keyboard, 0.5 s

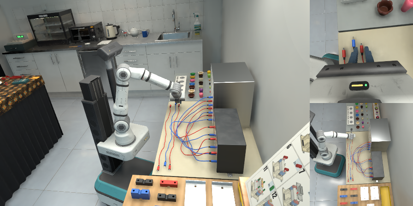R 91 868 1522, 10 82 57, 98 1 -17, 21. Base. Camera 909, -5 49 87, 99 11 0

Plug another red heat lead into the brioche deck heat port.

> d1 f14 w5 q1
